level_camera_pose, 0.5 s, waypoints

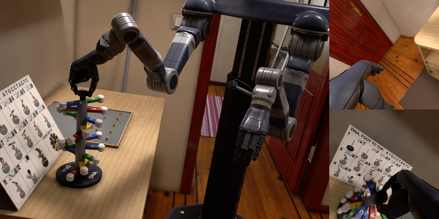R -205 367 1042, 0 100 -1, -97 1 23, 14, tips 15 27 124, 16 67 125, 6 45 63, -10 42 57, -22 41 51. L 292 466 952, 0 100 0, 41 0 91, 96, tips 15 12 123, 21 -106 124, 4 -106 125, -13 -107 122, -28 -104 102. Base. Camera 1417, 4 35 93, 99 -12 0
R449592510500600499403501523014t500500500i500500500m500500500r500500500l500500500 L573617488500600500541500591096t500500500i500500500m500500500r500500500l500500500 B500500500

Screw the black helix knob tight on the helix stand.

R449592510500600500410500544017t499497500i500503500l500500501
